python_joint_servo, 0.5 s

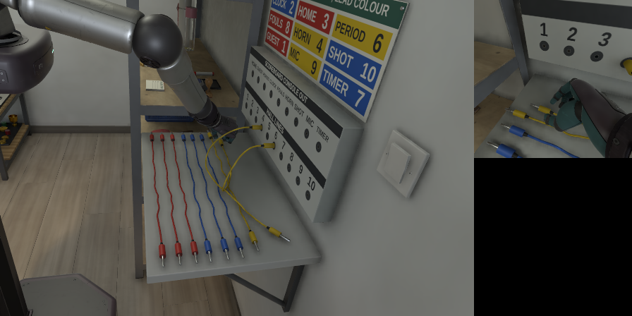R joints 18 100 50 74 11 -18 -39, 641 242 49, 1 53 -85, 100 1 2, 13, tips 15 27 124, 15 67 125, 6 43 74, -10 40 66, -21 39 59. Torso joints 940. Base. Camera 350 -807 607, 28 81 -51, 96 -25 13
arm.servo_j([0.319, 1.741, 0.871, 1.292, 0.198, -0.311, -0.685])
arm.gripper.move(0.013)
arm.move_thumb(0.015, 0.027, 0.124)
arm.move_index(0.015, 0.067, 0.125)
arm.move_middle(0.006, 0.043, 0.074)
arm.move_ring(-0.010, 0.040, 0.066)
arm.move_little(-0.021, 0.039, 0.059)
torso.move(0.940)
base.move(0.000, 0.000, 0.000)

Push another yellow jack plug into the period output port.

arm.servo_j([0.334, 1.790, 0.912, 1.253, 0.177, -0.303, -0.663])
arm.move_thumb(0.015, 0.027, 0.125)
arm.move_little(-0.021, 0.040, 0.058)
